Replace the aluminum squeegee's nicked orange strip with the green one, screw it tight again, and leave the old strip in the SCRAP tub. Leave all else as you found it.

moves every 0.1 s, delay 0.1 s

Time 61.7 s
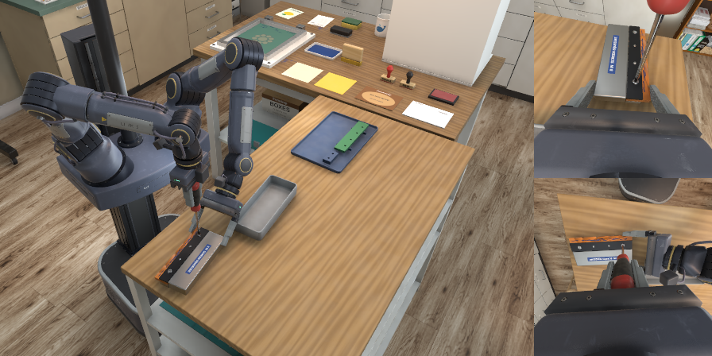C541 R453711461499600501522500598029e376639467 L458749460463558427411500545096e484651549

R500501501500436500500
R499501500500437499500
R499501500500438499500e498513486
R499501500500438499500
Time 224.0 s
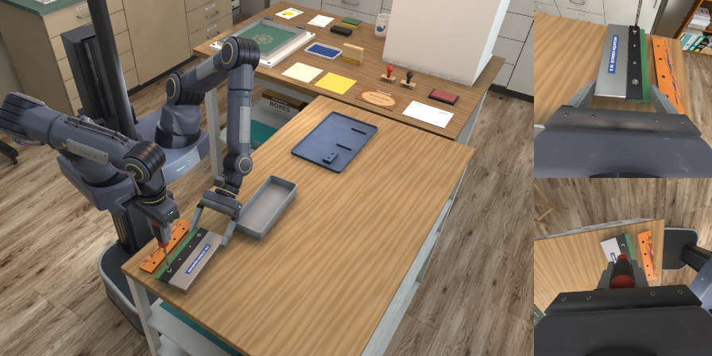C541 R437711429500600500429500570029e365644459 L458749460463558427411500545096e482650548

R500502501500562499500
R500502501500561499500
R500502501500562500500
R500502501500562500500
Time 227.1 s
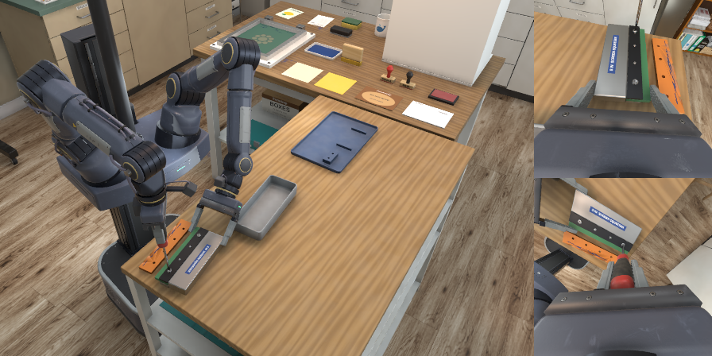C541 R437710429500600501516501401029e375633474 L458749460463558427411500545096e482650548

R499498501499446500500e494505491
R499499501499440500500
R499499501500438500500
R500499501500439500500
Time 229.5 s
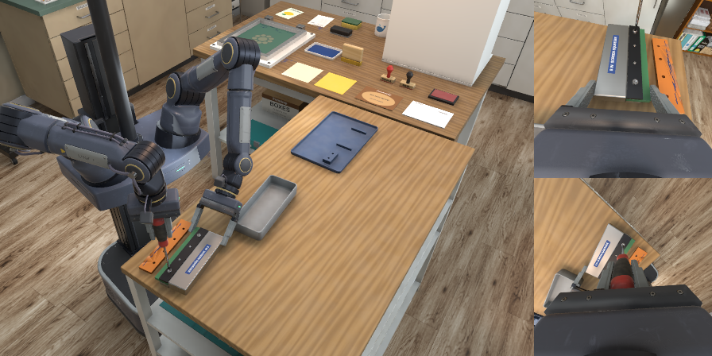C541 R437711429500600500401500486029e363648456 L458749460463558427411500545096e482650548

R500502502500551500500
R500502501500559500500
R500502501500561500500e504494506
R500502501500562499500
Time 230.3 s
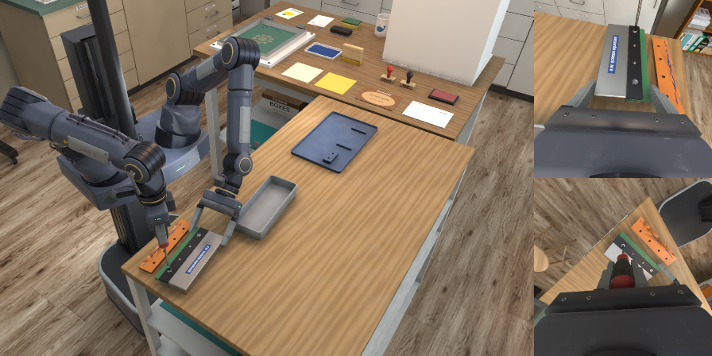C541 R437711429500600500486500599029e367641463 L458749460463558427411500545096e482650548

R500502501500562500500e505496506
R500502501500562499500
R499502501500562499500
R500502501500563500500
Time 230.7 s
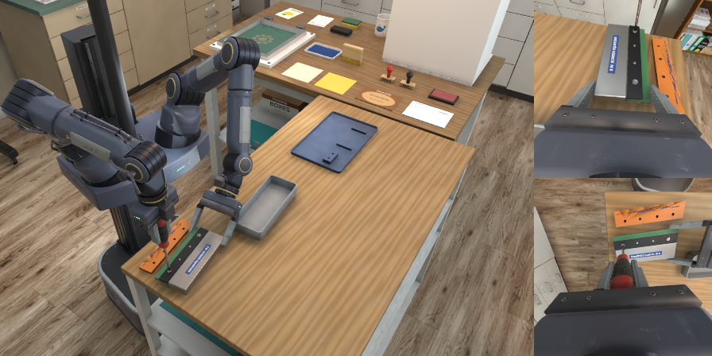C541 R437711429500600500558500581029e368639465 L458749460463558427411500545096e482650548

R500502501500563500500
R500502501500563500500
R499502501499563500500
R499502501500561500500e506497505
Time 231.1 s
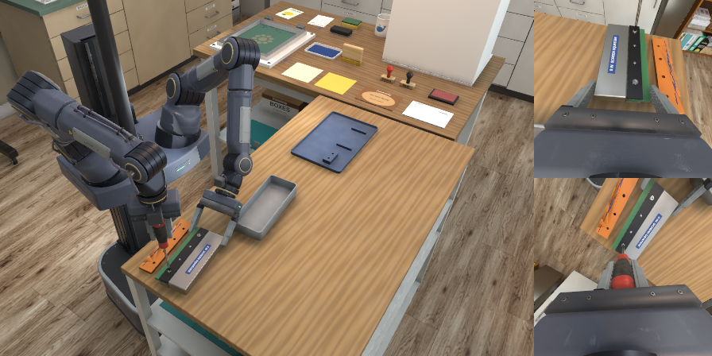C541 R437711429500600500600500495029e372636470 L458749460463558427411500545096e482650548

R499502500500561500500
R499502500500563500500
R499502501500563500500
R499502501500558500500
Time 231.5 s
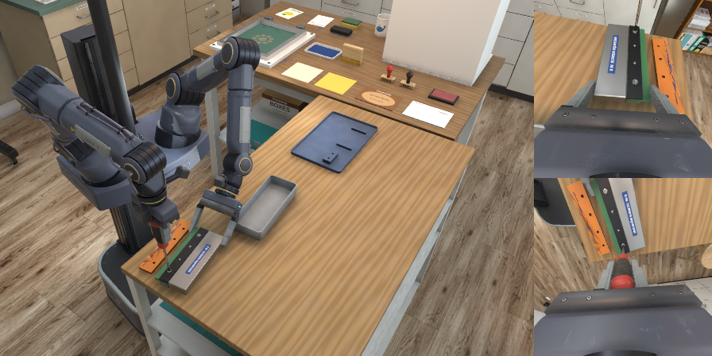C541 R437711429500600501570500428029e373635472 L458749460463558427411500545096e482650548

R499502501500550501500
R500502501500530501500
R499502501500513500500
R499502501500503500500
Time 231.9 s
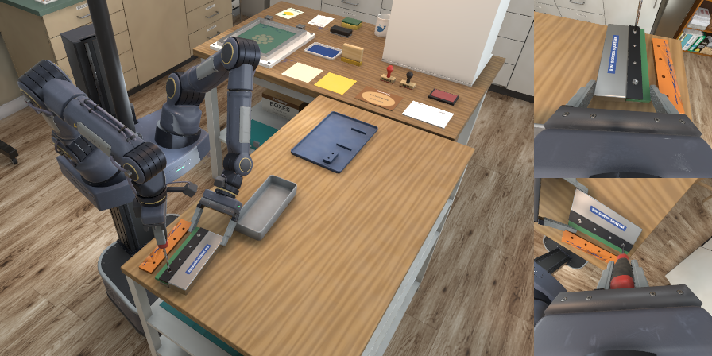C541 R437711429500600500510500401029e376633474 L458749460463558427411500545096e482650548

hold
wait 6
R499499501
R499496501500498500500
R499494501500486500500e497502496
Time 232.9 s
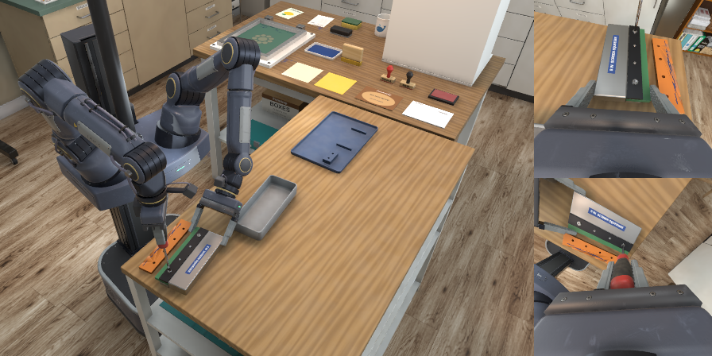C541 R437711429500600500508500400029e376633475 L458749460463558427411500545096e482650548

R499493501500471500500e495503494
R499496501500456500500e495504493
R500498501500445500500e495504492
R500499501500440500500
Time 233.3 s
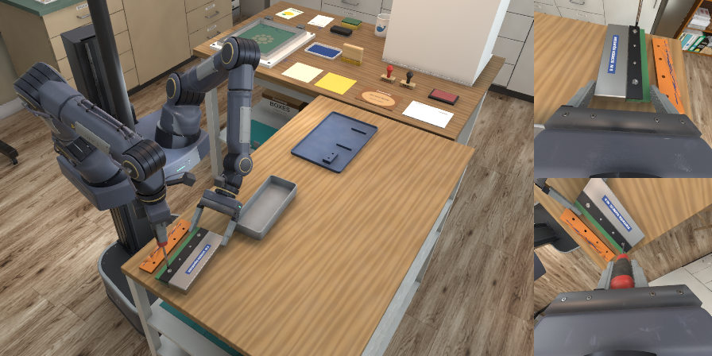C541 R437710429500600500553501415029e374634473 L458749460463558427411500545096e482650548

R500499501500439500500
R499499501500438500500
R499499502500438500500
R499499501500438500500
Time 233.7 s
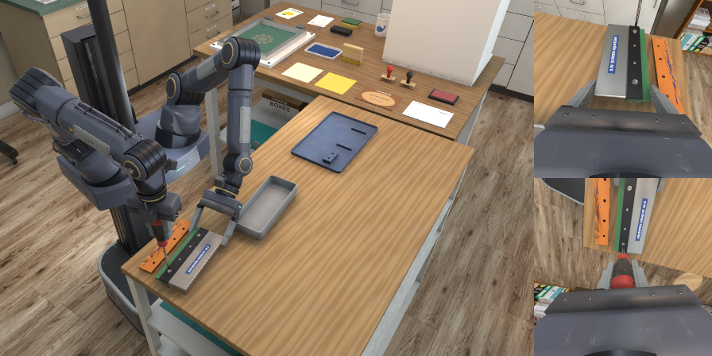C541 R437709429499600500600501497029e371636469 L458749460463558427411500545096e482650548

R500499501500439500500
R500499501500438499500e494508490
R500499502500438499500
R499499501500439500500
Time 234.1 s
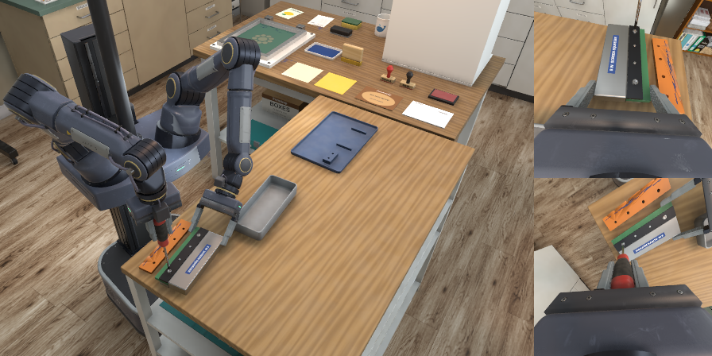C541 R437710429500600500575500566029e369637467 L458749460463558427411500545096e482650548

R500499501499438500500
R500499501499438500500
R499499501500439500500e495509489
R499499501500439500500
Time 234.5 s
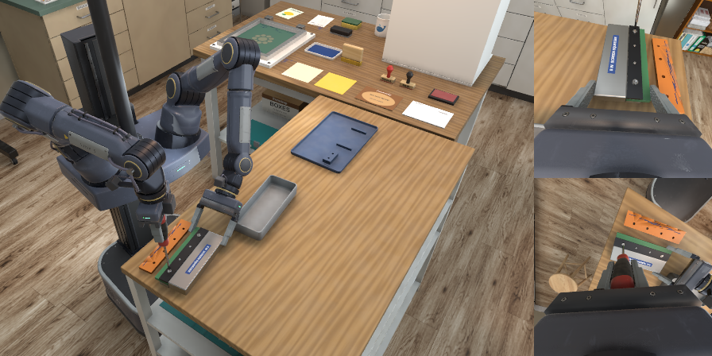C541 R437709429500600500486500599029e366641463 L458749460463558427411500545096e482650548

R499499501500438500500
R500499502500439499500
R500499501500439500500
R500499501499439500500
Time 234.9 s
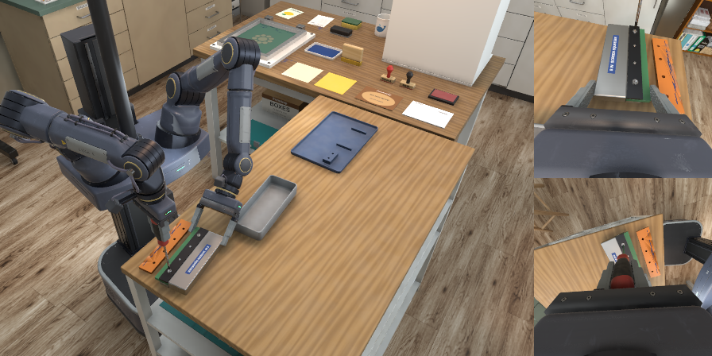C541 R437709429500600500415500553029e364644459 L458749460463558427411500545096e482650548

R500499502499441500500e497512489
R499501502500450499500
R499504501500465500500
R500505501500488500500
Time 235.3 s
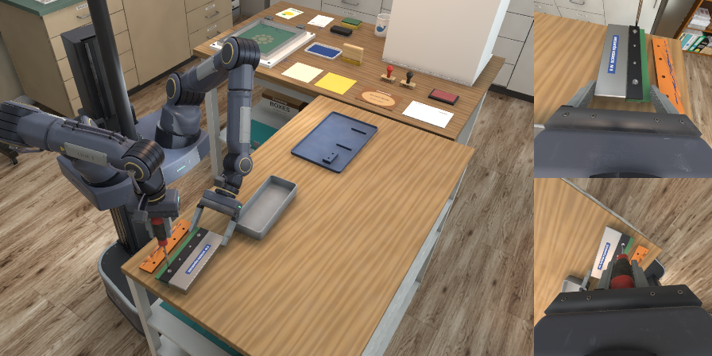C541 R437710429501600500401501486029e363648456 L458749460463558427411500545096e482650548

R500505501500509500500
R500503501500533500500
R500502502500551500500
R500502501500560500500
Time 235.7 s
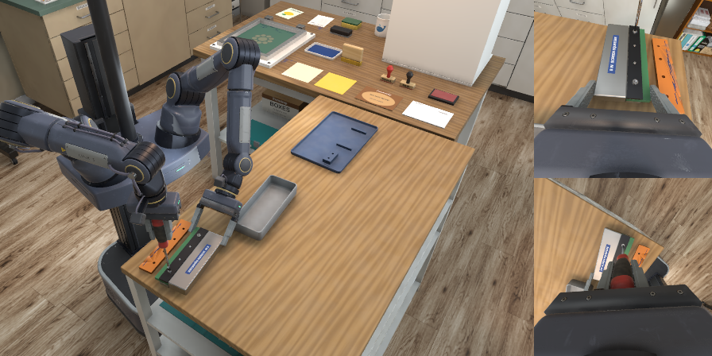C541 R437711429500600500403500523029e364646457 L458749460463558427411500545096e482650548

R500502501500562500500
R500502501500563500500e505494506
R500502501500562499500
R500502501500562499500
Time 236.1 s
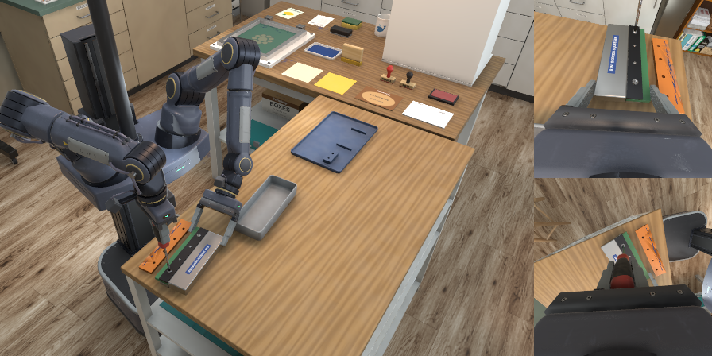C541 R437711429500600500455500589029e365643461 L458749460463558427411500545096e482650548

R500502501500562500500
R500502501500563500500
R500502501500562500500
R500503501500563499500
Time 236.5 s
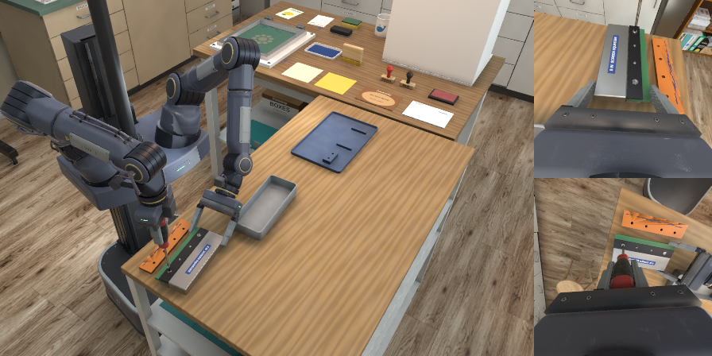C541 R437711429500600500540500592029e368639465 L458749460463558427411500545096e482650548

R500503501499562500500e505496506
R500503501500562500500
R499503500500563500500
R499503500500563499500
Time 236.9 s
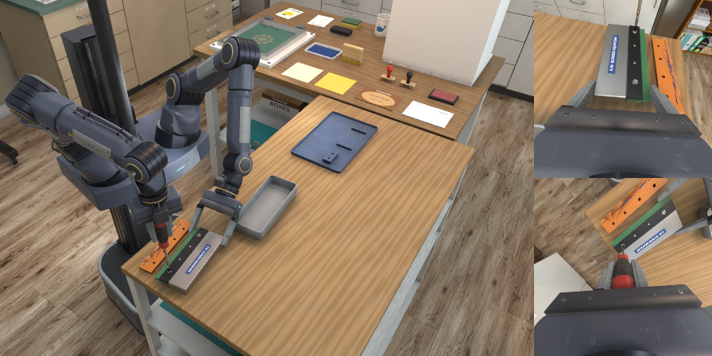C541 R437711429499600500596501528029e370637467 L458749460463558427411500545096e482650548

R499503501499562500500
R499503501499563500500
R499503501500563500500
R499503500500562500500e506498504
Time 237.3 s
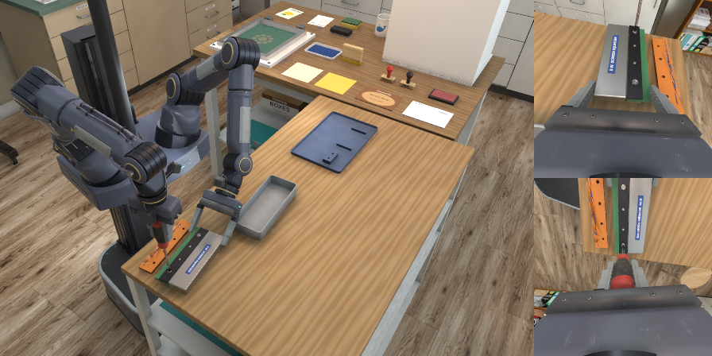C541 R437711429500600500589500454029e372635470 L458749460463558427411500545096e482650548

R500503501500561500500
R499503501500558500500
R499503501500549500500
R499503501500532500500
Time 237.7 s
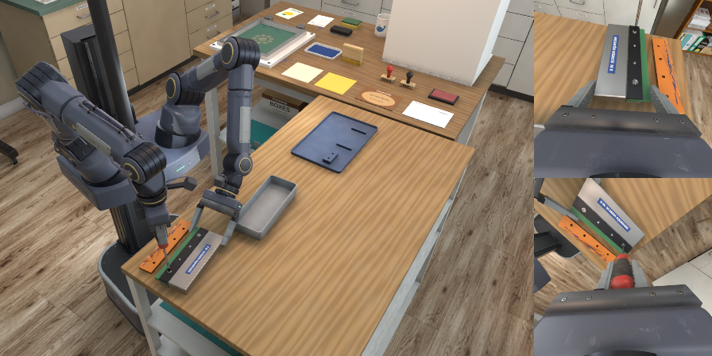C541 R437711429500600500527500404029e374634473 L458749460463558427411500545096e482650548

hold
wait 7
R499499501
R499496501501498501500
R499494501501486501500
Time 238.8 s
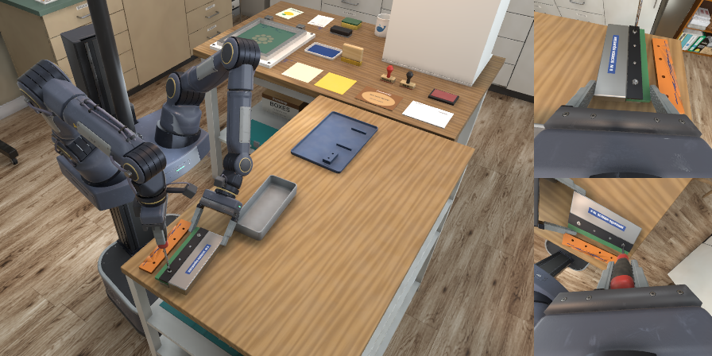C541 R437711429500600500508500400029e375633474 L458749460463558427411500545096e482650548

R499494501500471500500
R500496502500456500500
R499498501500445500500
R499499501500440500500
